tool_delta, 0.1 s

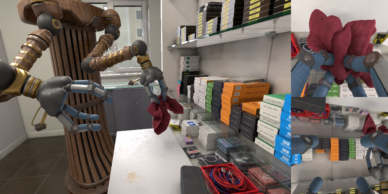R -160 159 488, 82 47 32, 5 -63 78, 109, tips 0 -65 179, 64 0 179, 0 64 179, -64 0 179. L 73 213 798, 37 93 4, -73 26 63, 16, tips 0 18 178, 22 0 179, 1 -17 180, -20 1 179. Camera 1273, -1 24 97, 100 4 0

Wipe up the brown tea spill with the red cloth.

R500500500500500500501i500500500m500500500r500500500 L458476517508492500485t500493496i487500493m498515492r513499493
